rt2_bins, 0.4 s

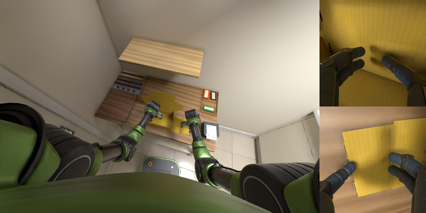R 449 -172 28, 3 25 -97, 11 96 25, 52, tips 0 -37 146, 12 33 147, -12 32 147. L 510 78 28, 8 -39 -92, 16 91 -38, 27, tips 0 23 145, 12 -20 146, -12 -21 147. Base. Head 8 61. Camera 93 6 981, 48 7 -87, 14 -99 0

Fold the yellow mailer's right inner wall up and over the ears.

0 129 134 157 161 125 130 179 128 129 128 128 128 128 128 128 128 127 128 128 128 128 128 150 128 128 129 128 128 128 128 128 128 128 128 128 128 128
